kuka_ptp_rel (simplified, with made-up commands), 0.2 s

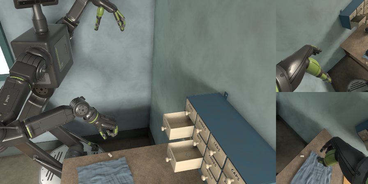R joints -20 69 6 133 -128 58 -164, 359 -313 173, 2 -6 -100, 92 40 -1, 10, tips 15 29 125, 15 64 126, 6 44 74, -10 40 66, -22 39 59. L joints 141 9 -85 93 105 -96 84, 357 -53 588, 0 0 -100, -100 0 0, 96, tips 15 12 123, 21 -106 124, 4 -106 125, -13 -107 122, -28 -104 102. Torso joints 440. Camera 505 -990 866, -2 83 -55, 100 2 0

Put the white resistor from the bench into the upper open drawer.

R: PTP_REL {A1 1.09, A2 1.76, A3 -11.92, A4 -3.78, A5 -7.48, A6 -9.95, A7 1.63}
R: GRIP(9.8)
L: PTP_REL {A1 0.05, A2 -0.02, A3 0.03, A4 -0.09, A5 0.04, A6 -0.05, A7 -0.06}
